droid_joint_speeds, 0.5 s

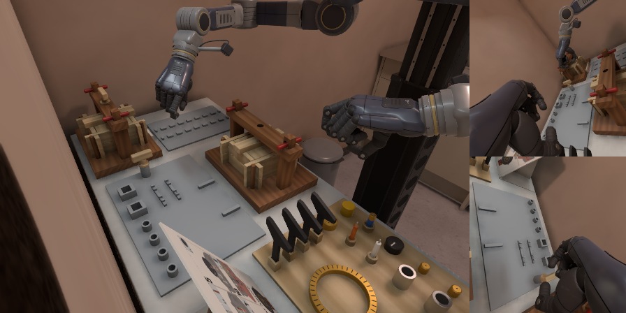R joints 60 85 -84 87 89 -57 -24, 570 -258 180, 13 -12 -98, 69 72 1, 14, tips 17 26 107, 17 67 108, 7 43 74, -10 40 66, -21 39 59. L joints 78 65 -74 121 98 -54 -24, 424 132 257, 26 -39 -88, -48 74 -47, 17, tips 17 -25 107, 17 -70 107, 6 -43 74, -10 -40 66, -21 -39 60. Torso joints 584. Base. Camera 808 403 549, -43 -68 -59, -85 53 0

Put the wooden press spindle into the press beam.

[-0.34, 0.16, -0.14, -0.37, -0.33, 0.08, 0.84, 0.86, 0.000, 0.000, 0.000, 0.000, 0.000, 0.000, 0.000, 0.000, 0.000, 0.000, 0.000, 0.000, 0.000, 0.000, 0.000, 0.00, 0.01, 0.01, 0.00, 0.00, 0.00, 0.01, 0.82, 0.000, 0.000, 0.000, 0.000, 0.000, 0.000, 0.000, 0.000, 0.000, 0.000, 0.000, 0.000, 0.000, 0.000, 0.000, -0.003, 0.000, 0.000, 0.000]
